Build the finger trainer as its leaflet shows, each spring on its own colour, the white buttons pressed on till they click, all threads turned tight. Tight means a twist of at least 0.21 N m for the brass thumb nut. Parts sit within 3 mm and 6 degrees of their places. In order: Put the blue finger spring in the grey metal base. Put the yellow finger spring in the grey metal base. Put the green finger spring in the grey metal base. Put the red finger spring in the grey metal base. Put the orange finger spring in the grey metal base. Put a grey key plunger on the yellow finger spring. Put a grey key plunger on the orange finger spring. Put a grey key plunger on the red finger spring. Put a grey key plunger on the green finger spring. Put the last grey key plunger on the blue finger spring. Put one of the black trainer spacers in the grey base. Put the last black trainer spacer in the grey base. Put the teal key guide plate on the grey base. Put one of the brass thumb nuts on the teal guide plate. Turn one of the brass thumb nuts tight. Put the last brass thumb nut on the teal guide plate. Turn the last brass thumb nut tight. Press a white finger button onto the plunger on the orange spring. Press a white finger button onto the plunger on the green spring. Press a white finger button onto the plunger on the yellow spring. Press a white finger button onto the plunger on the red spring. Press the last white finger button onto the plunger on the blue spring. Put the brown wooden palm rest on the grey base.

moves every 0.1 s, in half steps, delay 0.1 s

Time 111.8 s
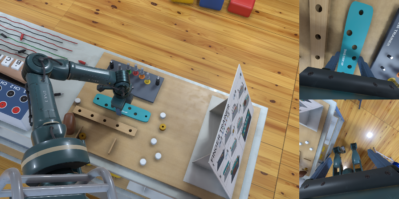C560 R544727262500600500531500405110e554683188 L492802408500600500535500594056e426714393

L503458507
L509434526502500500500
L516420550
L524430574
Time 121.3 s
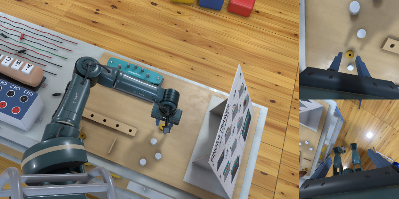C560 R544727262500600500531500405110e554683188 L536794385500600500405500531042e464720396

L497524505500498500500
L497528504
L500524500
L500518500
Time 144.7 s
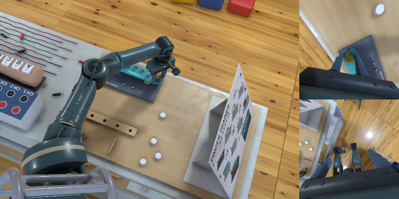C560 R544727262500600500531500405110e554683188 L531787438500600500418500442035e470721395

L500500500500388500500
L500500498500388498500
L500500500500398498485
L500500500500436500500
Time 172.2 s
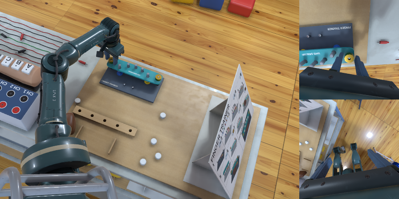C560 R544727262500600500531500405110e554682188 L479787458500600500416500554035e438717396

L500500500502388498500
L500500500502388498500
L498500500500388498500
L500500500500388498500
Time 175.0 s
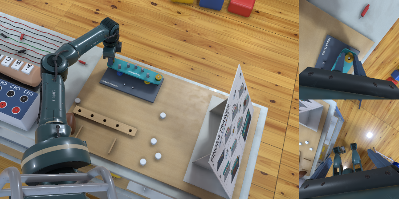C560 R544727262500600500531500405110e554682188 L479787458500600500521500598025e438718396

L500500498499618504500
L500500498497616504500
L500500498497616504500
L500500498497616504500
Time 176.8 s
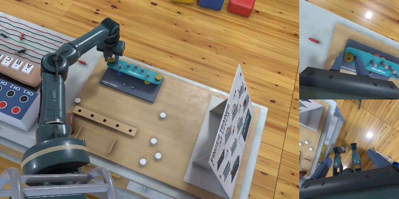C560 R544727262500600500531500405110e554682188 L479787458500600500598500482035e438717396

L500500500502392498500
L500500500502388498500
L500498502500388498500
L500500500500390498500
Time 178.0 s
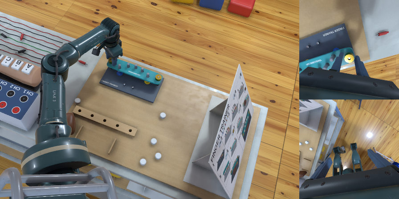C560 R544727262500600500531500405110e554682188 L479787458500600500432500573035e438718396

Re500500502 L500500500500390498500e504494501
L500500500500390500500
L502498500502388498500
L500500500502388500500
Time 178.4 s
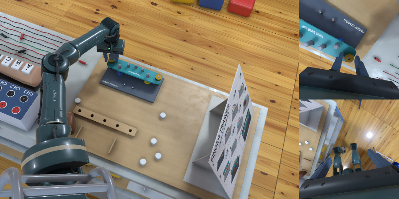C560 R544727262500600500531500405110e554682188 L479787458500600500400500498035e439717396

L498500500500388498500
L500500500500390498500
L500500500500390498500
L502500498500388500500
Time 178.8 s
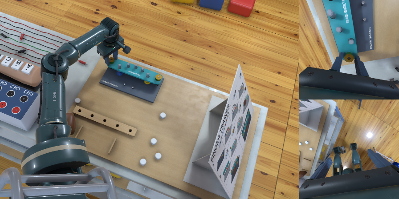C560 R544727262500600500531500405110e554683188 L479787458500600500435500424035e438717396

L500500500500388500500
L500500500502390498500
L500500500502390498500
L498500500500398498485
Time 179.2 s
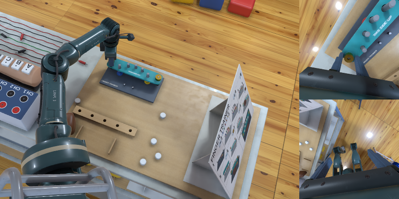C560 R544727262500600500531500405110e554683188 L479787458500600500514500401035e438717396

L500500500500436500500
hold
L502500500
L502500500500508500500
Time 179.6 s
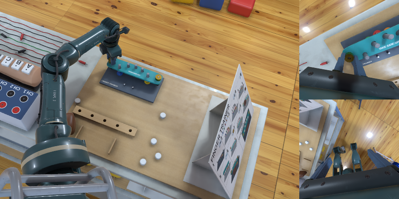C560 R544727262500600500531500405110e554683188 L479787458500600500551500414026e438717396

L502500500500548500494
L502500500500590500500
L502500500500608502500
L502500500498610502500
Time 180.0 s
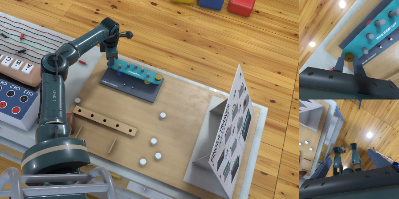C560 R544727262500600500531500405110e554683188 L479787458500600500508500400025e438717396

L502500498498612502500
L502500498498612502500
L502500498498612502500
L500500498498612502500
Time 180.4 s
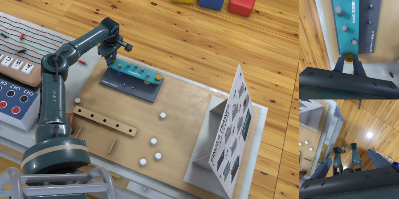C560 R544727262500600500531500405110e554683188 L479787459500600500431500427025e438718396

L500500498498612502500e502494502
L500500498498612502500
L500500498499610504500
L500500498499610504500
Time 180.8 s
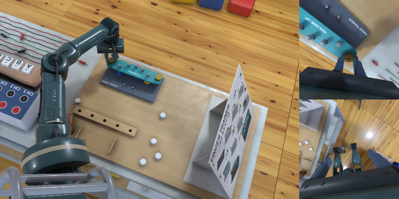C560 R544727262500600500531500405110e554682188 L479787459501600500400501504025e438717396

L500500498497610504500
L500500498497610504500
L498500498500612502500
L498500498500610502500
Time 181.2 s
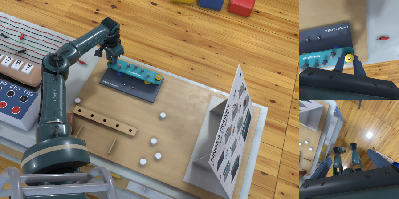C560 R544727262500600500531500405110e554682188 L479787459500600500436500577025e439717396

L498500498500610502500
L498500500500612502500
L498500500499610504500
L498500500499610504500
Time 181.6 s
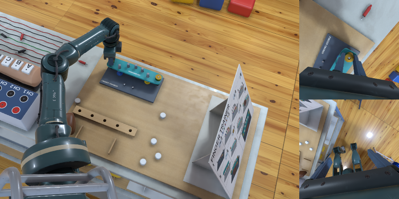C560 R544727262500600500531500405110e554682188 L479787458501600500516500599025e438717396

L498500500500612502500
L498500500498612502500
L498500500497610504500
L500500500499610504500
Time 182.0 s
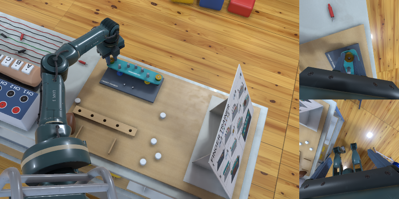C560 R544727262500600500531500405110e554682188 L479787458501600500584499554025e438718396

L500500500500610502500
L500500502500604502500
L500500502500564502500
L500500502500522502500
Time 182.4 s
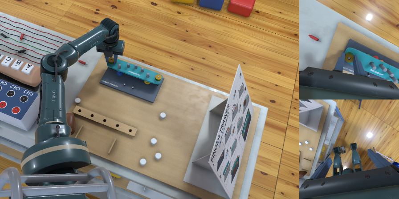C560 R544727262500600500531500405110e554682188 L479787458501600500598499480025e438718396

hold
hold
L500500500500498502510
hold
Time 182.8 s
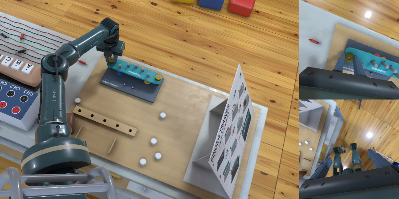C560 R544727262500600500531500405110e554682188 L479787458501600500597499475027e438718396

L502500500
hold
L500500500502476500500
L500500500502430500500
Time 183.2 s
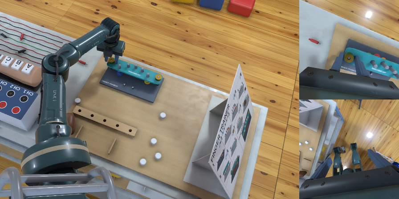C560 R544727262500600500531500405110e554682188 L479787458500600500598500478035e439718396

L498500500500398498500
L500500500500390498500
L500500500502388498500
L500500500502390498500
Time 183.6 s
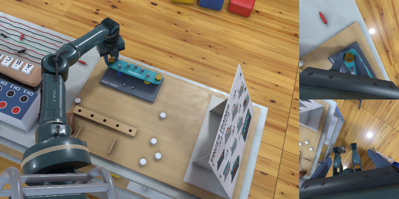C560 R544727262500600500531500405110e554682188 L479787458500600500586500551035e438718396

L498500500500390498500
L500500500500390498500
L502500500500388500500
L500500500502388500500
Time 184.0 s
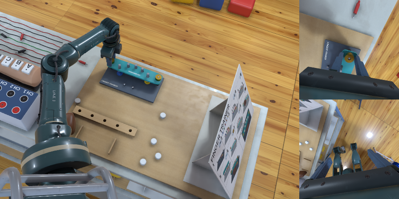C560 R544727262500600500531500405110e554682188 L479787458500600500520500598035e438718396

L500500500502390498500
L500500500502390498500
L500500500500390498500
L500500500500390498500
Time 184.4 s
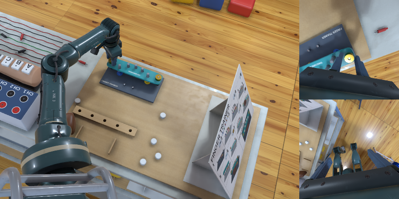C560 R544727262500600500531500405110e554682188 L479787458500600500439500579035e438718396

L500500500502390498500
L500500500502390500500
L500500500500390500500
L500500500500388498500
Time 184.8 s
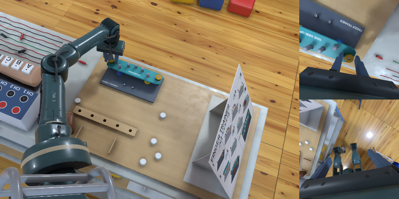C560 R544727262500600500531500405110e554682188 L479787458500600500400500508035e438718396

L500500500502388498500
L500500500502390498500
L500500500500388498500
L500500500500388498500
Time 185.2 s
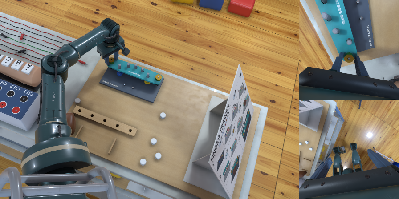C560 R544727262500600500531500405110e554682188 L479787458500600500428500431035e438718396

L500500500500390498500
L500500500500390500500
L500500500500390500500e502496500
L500500498502388498500
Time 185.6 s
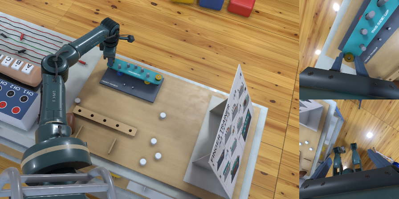C560 R544727262500600500531500405110e554682188 L479787458500600500504500400035e438719396

L500498500502412498485
L500500500500460500500
hold
hold
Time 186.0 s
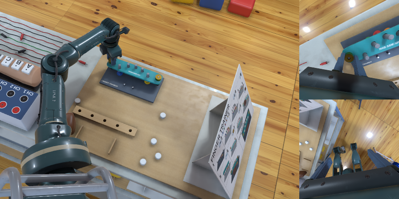C560 R544727262500600500531500405110e554682188 L479787458500600500552500415026e438718396

hold
hold
L500500500500526500494
L500500500498570500500
L500500500498600502500
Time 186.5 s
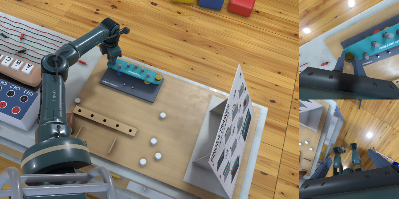C560 R544727262500600500531500405110e554682188 L479787458500600500545500411025e438718396

L500500498498610502500
L500500498498612502500
L500500498498610502500
L500500498498610502500
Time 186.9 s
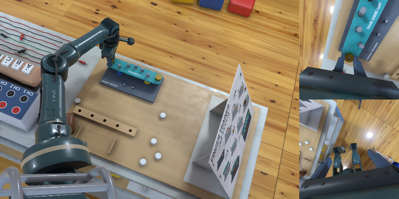C560 R544727262500600500531500405110e554682188 L479787458500600500467500406025e438718396

L500500498498612502500
L500500498498610502500
L500500498499612504500
L500500498499610504500
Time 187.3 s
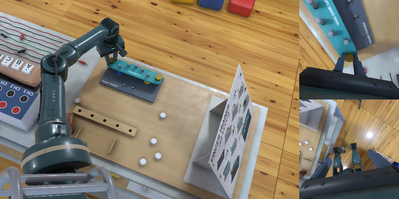C560 R544727262500600500531500405110e554682188 L479787458501600500408501462025e438718396

L500500498497610504500
L500500498497612504500
L498500498500612502500
L498500498500610502500
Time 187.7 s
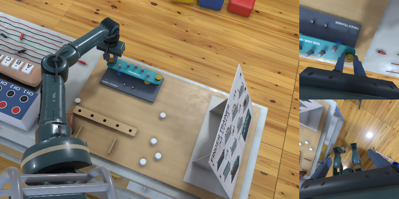C560 R544727262500600500531500405110e554682188 L479787458500600500410500544025e438719396

L498500498499610504500
L498500498499610504500e502494502
L498500498499612504500
L498500498499612504500
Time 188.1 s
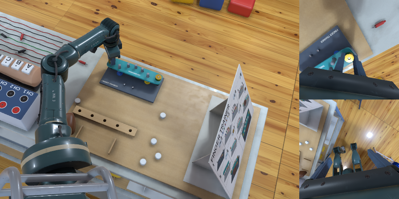C560 R544727262500600500531500405110e554682188 L479787458501600500473500596025e438718396

L498500498499612504500
L498500500498610502500
L498500500498610502500
L498500500499610504500
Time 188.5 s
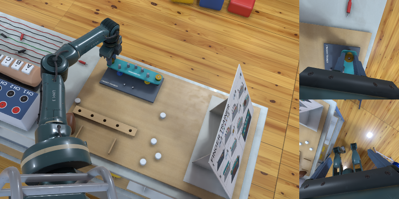C560 R544727262500600500531500405110e554682188 L479787458501600500554499584025e438718396

L498500500499612504500
L498500500497612504500
L500500500497610504500
L500500500499586504500
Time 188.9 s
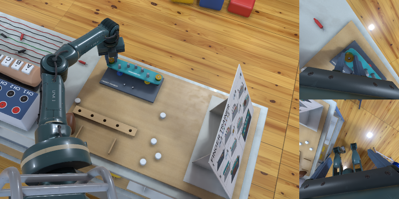C560 R544727262500600500531500405110e554682188 L479788458501600500599499515025e438718396

L500500500500540502500
hold
hold
L500500500500500502510
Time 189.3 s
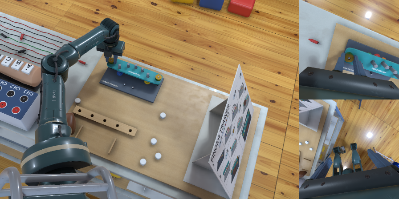C560 R544727262500600500531500405110e554682188 L479788458500600500597499476025e438718396

hold
hold
hold
L500500500500492500500
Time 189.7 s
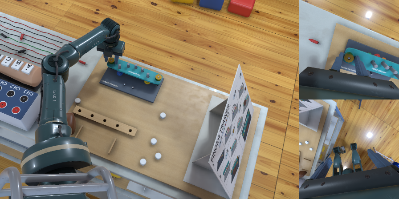C560 R544727262500600500531500405110e554682188 L479788458500600500597500476035e439718396

L500500500500452498500
L500500500502410498500
L498500500502394500500
L500500500500390500500
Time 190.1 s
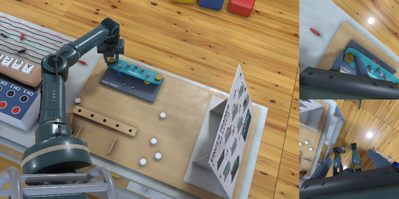C560 R544727262500600500531500405110e554682188 L479788458500600500599500512035e438718396

L500502500500390498500
L500502500502390498500
L500500500502388498500
L500498500500388498500
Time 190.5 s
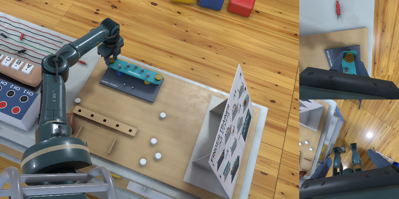C560 R544727262500600500531500405110e554682188 L479788458500600500558500582035e438719396

L500498500500388498500
L500500500502390498500
L500500500502390500500
L500500500500390498500
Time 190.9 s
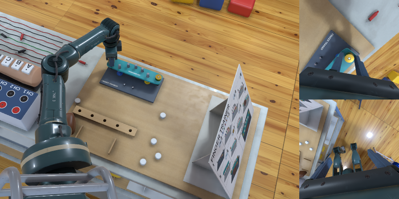C560 R544727262500600500531500405110e554682188 L479788458500600500477500597035e438719396

L502500500500390498500
L500500500502388500500
L500500500502388500500
L498500500502390498500
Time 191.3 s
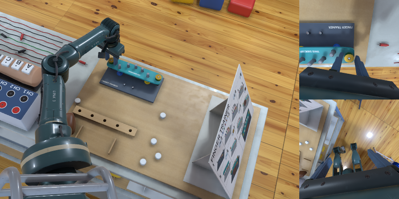C560 R544727262500600500531500405110e554682188 L479788458500600500412500547035e438719396

L500500500500390498500
L500500500500390498500
L500500500502390498500
L500500500502390498500
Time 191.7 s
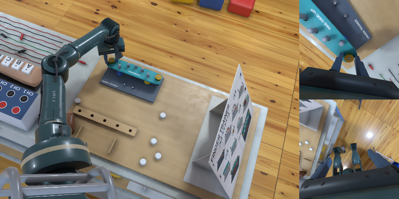C560 R544727262500600500531500405110e554682188 L479788458500600500406500466035e438719396

L500500500500390498500
L500500500500388498500
L500500500500388500500
L500500500500390500500
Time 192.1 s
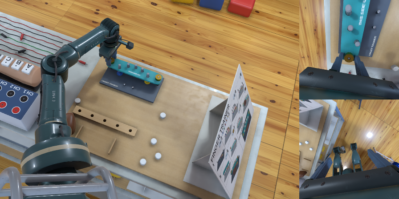C560 R544727262500600500531500405110e554682188 L479788458500600500464500407035e438719396

L500500498500390498500
L500500500502398498485
L500500500500436500500
L500500500500478500500
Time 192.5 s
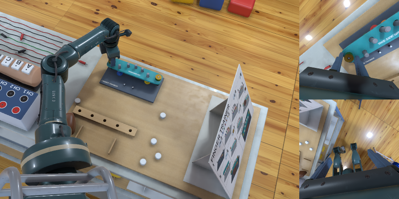C560 R544727262500600500531500405110e554682188 L479788458500600500543500410033e438719396

L500500498500496500500
L500500500500508500500
L500500500500548500494e500492502
L500500500500590500500
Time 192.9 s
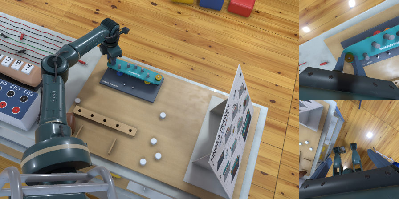C560 R544727262500600500531500405110e554682188 L479788458500600500550500413025e438719396

L500500498498608502500
L500500498498612502500
L500500498500612502500
L500500498500612502500
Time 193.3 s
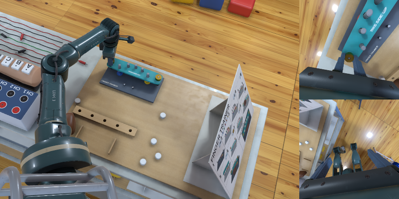C560 R544727262500600500531500405110e554682188 L479788458500600500478500403025e438718396

L500500498497610504500
L500500498497612504500
L500500498498612502500
L500500498498610502500
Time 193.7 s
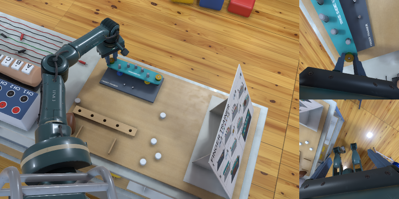C560 R544727262500600500531500405110e554682188 L479788458500600500412500453025e438719396

L500500498499612504500
L500500498499610504500
L498500498497612504500
L498500498497612504500
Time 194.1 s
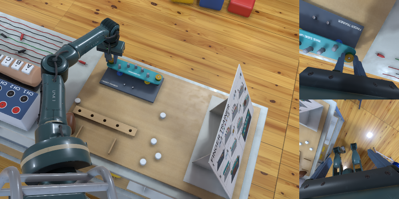C560 R544727262500600500531500405110e554682188 L479788458500600500406500535025e438719396

L498500498500612502500
L498500498500612502500
L498500498499612504500
L498500498499606504500
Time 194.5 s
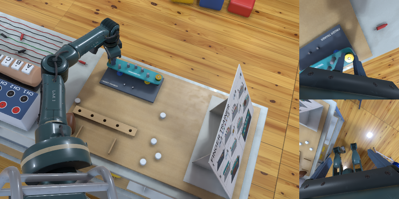C560 R544727262500600500531500405110e554682188 L479788458501600500465500594025e438719396

L498500498500588502500
L498500498498568502500
L498500500498560502500
L498500500500558502500
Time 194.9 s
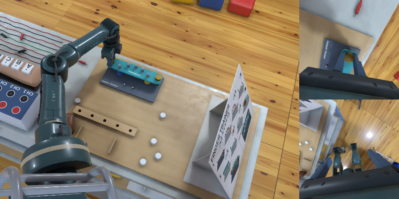C560 R544727262500600500531500405110e554682188 L479788458501600500531500595025e438719396

L498500500500558502500
L498500500500558502500
L500500500500558502500
L500500498500556502500
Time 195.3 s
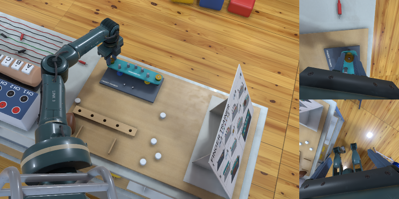C560 R544727262500600500531500405110e554682188 L479788458500600500567500574027e438719396

L500500498500536502500
L498500500500514500500
hold
hold
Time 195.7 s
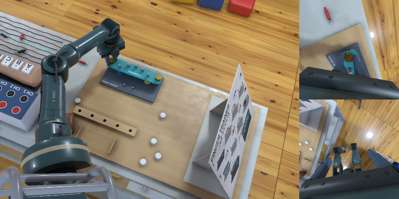C560 R544727262500600500531500405110e554682188 L479788458500600500584500554027e438719396

L500500500500500500510
L500500500500500500508
L500500500
hold
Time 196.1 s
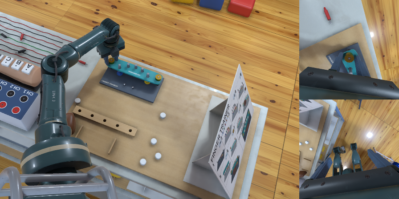C560 R544727262500600500531500405110e554682188 L479788458500600500584500554036e438719396

L500498500
L500482500
L502462498500500500505
L509440484
